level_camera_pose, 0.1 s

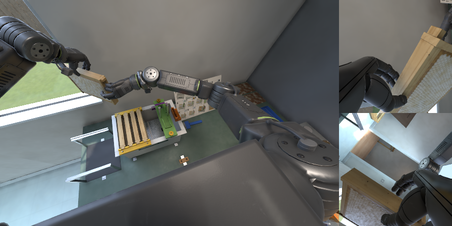R -266 362 354, -91 18 37, -38 -2 -93, 44, tips 13 11 104, 20 68 105, 5 67 105, -9 34 56, -18 33 50. L -360 300 395, -41 90 14, -38 -3 -92, 21, tips 13 -21 104, 21 -55 105, 5 -55 106, -8 -36 47, -18 -35 42. Base. Head -19 57. Camera 865, 0 84 54, 100 0 0
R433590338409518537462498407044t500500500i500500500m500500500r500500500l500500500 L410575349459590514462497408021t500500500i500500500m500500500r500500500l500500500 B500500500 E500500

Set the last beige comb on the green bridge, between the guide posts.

R434590338409518537462498407043t500501500i500499500m500499500r500500499 L410574348459590514462497408006t501473490i497513495m499514494
